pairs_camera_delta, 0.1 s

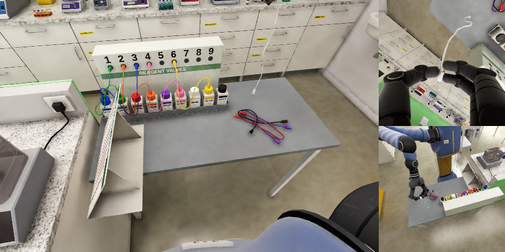R 321 -514 714, 6 18 98, -72 69 -8, 5, tips 0 -16 158, 15 10 160, -15 12 160. Base. Camera 1507, 0 -64 -77

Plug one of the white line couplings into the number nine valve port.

position x=+1 y=+3 z=+5 grip=-5 thumb thumb_x=+0 thumb_y=+12 thumb_z=-7 index index_x=+0 index_y=-9 index_z=-5 middle middle_x=+0 middle_y=-11 middle_z=-6 | base forward=+0 left=+0 turn_left=+0.0
